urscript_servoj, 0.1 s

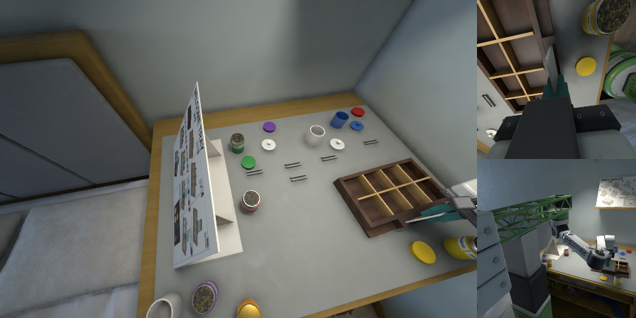R joints 124 78 -104 136 72 -89 100, 498 -339 101, 0 0 -100, -100 -7 0, 7. Torso joints 427. Base. Head -12 58. Camera 510 181 534, 52 -11 -85, -21 -98 0
servoj([2.1722, 1.3698, -1.8227, 2.3802, 1.2512, -1.5475, 1.7422])
rq_move(235)
set_torso([0.427])
set_base([0.000, 0.000, 0.0000])
set_head([-0.2079, 1.0118])

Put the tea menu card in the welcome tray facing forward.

servoj([2.1727, 1.3677, -1.8268, 2.3799, 1.2450, -1.5462, 1.7429])
rq_move(205)
set_base([0.000, 0.000, -0.0001])
